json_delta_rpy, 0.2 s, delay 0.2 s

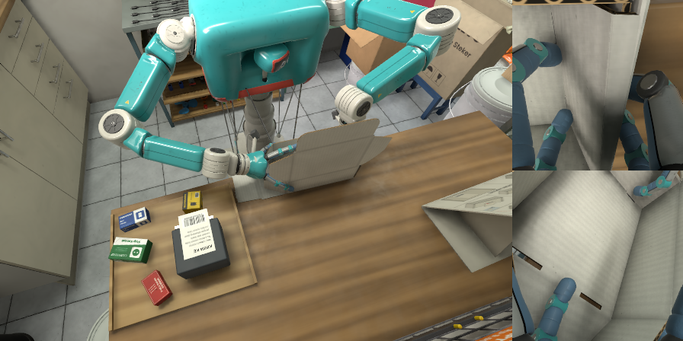R 464 -59 848, 4 90 -44, 100 -4 0, 126, tips 0 -84 117, 92 0 111, 0 80 119, -36 0 123. L 478 149 827, 14 12 -98, -68 73 0, 41, tips 0 14 124, 43 0 123, 0 -40 124, -15 0 124. Base. Camera 840 -234 1488, -51 12 -85, 29 96 -4

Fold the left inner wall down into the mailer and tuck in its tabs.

{"left": {"rotation": {"roll": -0.2, "pitch": -0.1, "yaw": -0.1}, "grip": 0.00, "thumb": {"thumb_x": 0.0, "thumb_y": -17.7, "thumb_z": -13.8}, "index": {"index_x": -30.9, "index_y": 0.0, "index_z": -14.7}, "middle": {"middle_x": 0.0, "middle_y": 29.1, "middle_z": -16.0}, "ring": {"ring_x": 25.2, "ring_y": 0.0, "ring_z": -22.1}}}
